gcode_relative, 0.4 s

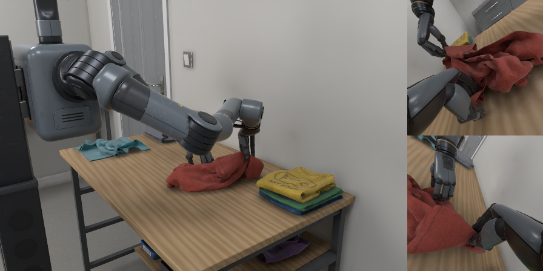R 648 -155 887, 4 -4 -100, 57 82 -1, 0, tips 14 36 124, 24 51 125, 6 54 126, -13 48 121. L 558 27 798, 1 -5 -100, -33 94 -5, 36, tips 17 -20 124, 26 -72 125, 6 -72 124, -15 -72 121. Base. Camera -201 -1061 1335, 56 78 -29, 81 -59 -2

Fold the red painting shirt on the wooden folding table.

T1 G91 G1 X0.0 Y0.0 Z0.0 A0.0 B0.0 C0.0 S0.0
T2 G91 G1 X1.5 Y-3.8 Z0.3 A0.0 B0.0 C0.0 S16.1
T2 M100 (thumb) -0.1 -1.4 0.4
T2 M100 (index) -0.3 4.8 0.1
T2 M100 (middle) 0.0 5.5 0.1
T2 M100 (ring) 1.6 6.8 0.0
